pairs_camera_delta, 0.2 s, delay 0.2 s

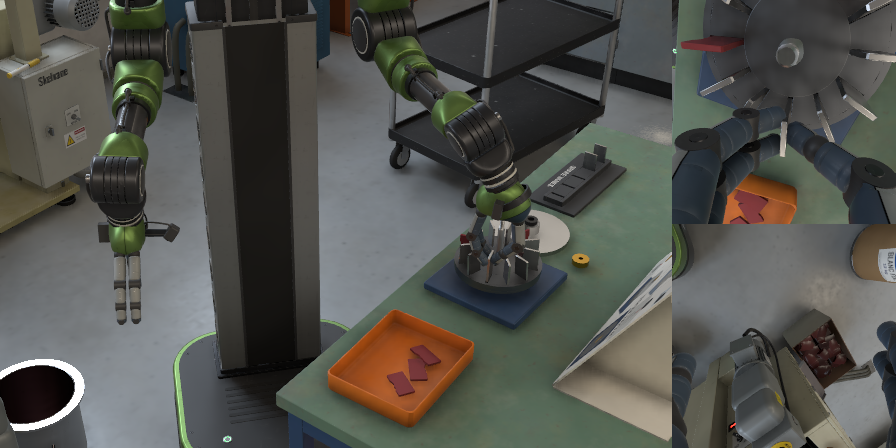R -340 123 1642, 1 95 31, 11 31 -95, 126, tips 0 -75 146, 12 74 147, -12 74 147. L 267 54 1687, -9 80 59, 90 31 -29, 0, tips 0 9 145, 12 -7 146, -12 -6 147. Base. Camera 1084, 0 -83 -55

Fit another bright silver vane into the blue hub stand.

R: index index_x=+0 index_y=+0 index_z=+0 middle middle_x=+0 middle_y=+0 middle_z=+0 | L: position x=+0 y=+9 z=+6 rotation rx=-0.1 ry=+0.0 rz=+0.0 thumb thumb_x=+0 thumb_y=-15 thumb_z=-7 index index_x=+0 index_y=+11 index_z=-5 middle middle_x=+0 middle_y=+12 middle_z=-6 | base forward=+0 left=+0 turn_left=+0.0
